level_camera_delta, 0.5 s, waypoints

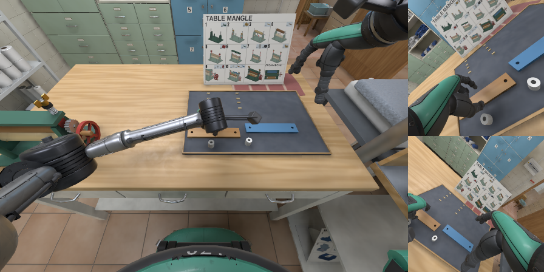R 243 211 315, 0 100 0, -9 0 100, 96, tips 15 -11 123, 23 105 125, 6 106 125, -10 40 66, -22 39 59. L 34 429 341, -1 100 3, -1 3 -100, 10, tips 22 -39 124, 21 -91 125, 5 -36 72, -9 -33 67, -19 -33 62. Base. Head 0 46. Camera 483, 0 80 60, 100 0 0

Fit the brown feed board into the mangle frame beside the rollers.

R500500500t500499500i500500500m500501500r500500500l500500500 L499531500500500500501t500499500i500498500m500500500r500500499l501500500 B500500500
